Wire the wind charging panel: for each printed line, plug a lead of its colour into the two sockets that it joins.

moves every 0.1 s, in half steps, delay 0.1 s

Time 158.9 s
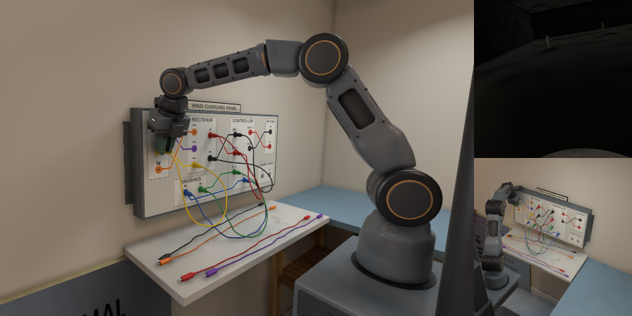C508 R447524429470591529569500572012e543469392

R489500513
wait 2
R497500506
R502500500
R504500500
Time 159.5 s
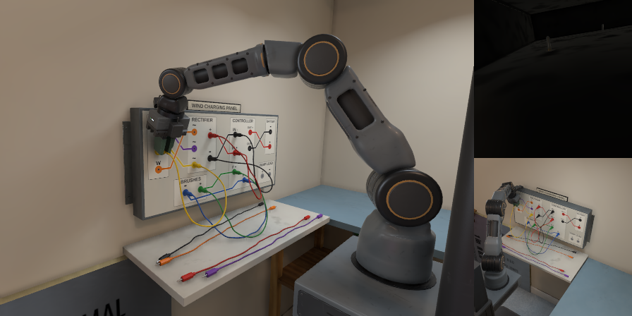C508 R446524429470591529569500572012e542469392

hold
hold
R502500502500502500515
R502500504
hold
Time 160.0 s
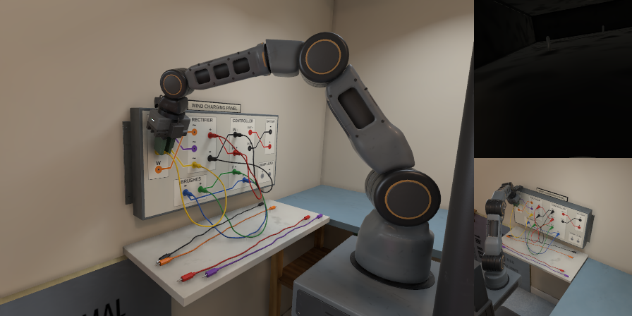C508 R446524429469590530569500572012e543468392

hold
R500500500
hold
hold
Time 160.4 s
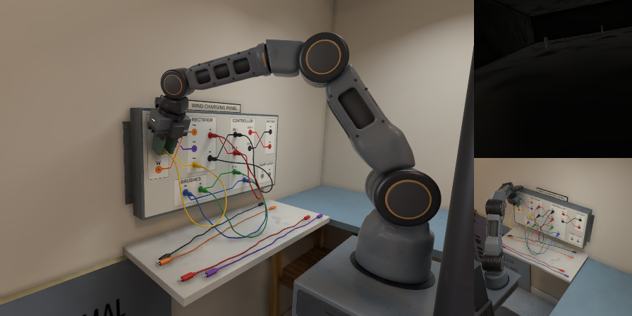C508 R447524430469590530570500572027e543468392

hold
R513476493
R531452485500504500497
R563446485500514500500
R592462492500522498500
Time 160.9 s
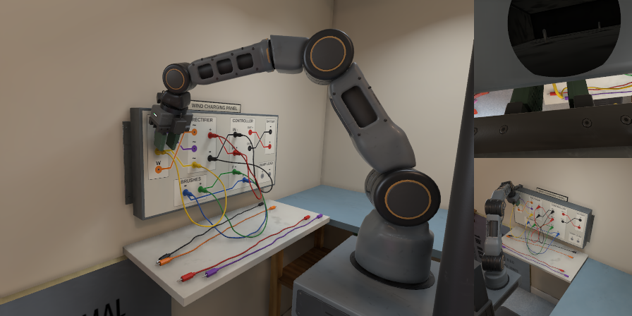C508 R450519428469590530571500571027e547466391

R609478502500528500500
R616490512500532500497
R613508522500534498500
R610522530500534498500
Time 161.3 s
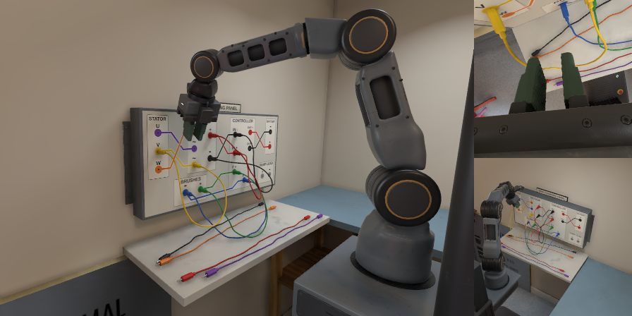C508 R471513428475590536583501556021e564459386

R609532537500534498500
R607536539500532500500
R603542541498532500500
R601544543500532498500
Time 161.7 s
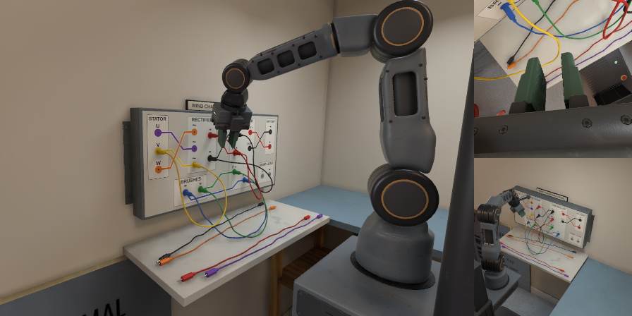C508 R497520437486590540595501532021e580456382

R599546546500532498500
R597548544500532500500
R595548546500532500500
R593550546500532498500
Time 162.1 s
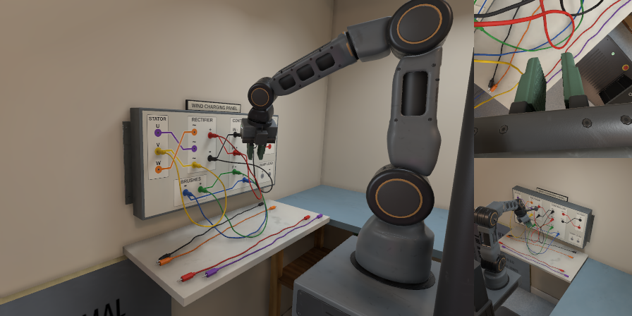C508 R515529445494591542599501512021e584456380

R591550547500530498500
R589550547500530500500
R584552547500530500500
R580554548500528498500
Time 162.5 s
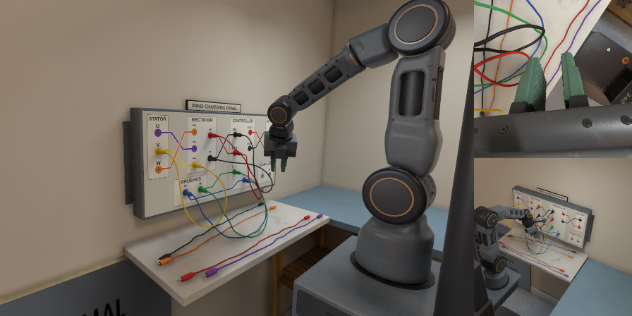C508 R534540455504591542599501489021e584456379

R576556548500528498500
R574556550502528500500
R568558551502526500500
R564558552500524500500
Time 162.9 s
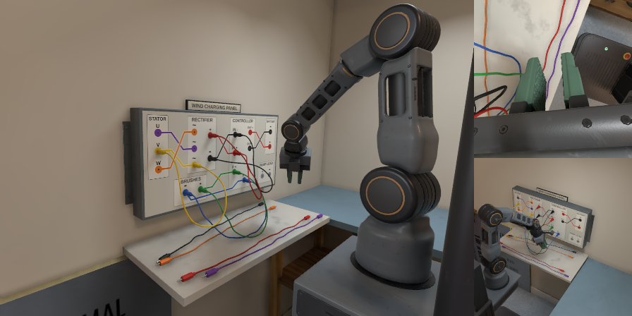C508 R553553467514591540594500466021e579457390

R558558552500524500500
R554560553500524500500
R552560553502524498500
R550562553502524498500
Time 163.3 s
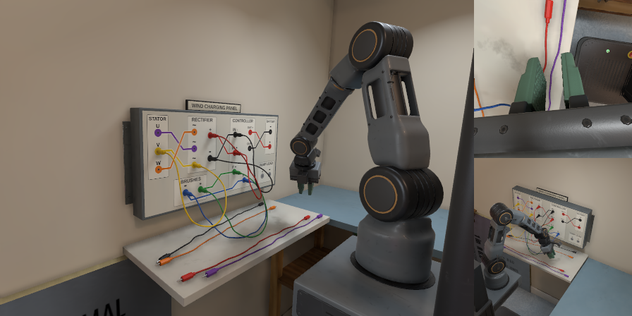C508 R563564476520591537588500452021e576459401

R548562553500524500500
R548560553500522500500
R546556549502520500500
R539548542502518500500
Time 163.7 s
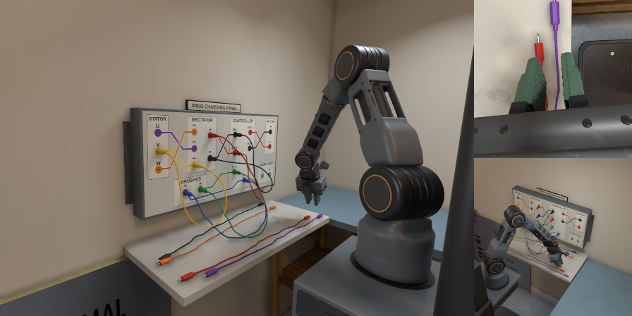C508 R574577488526591532578500438021e575467418

R523528526
R507510509500504500500
hold
hold
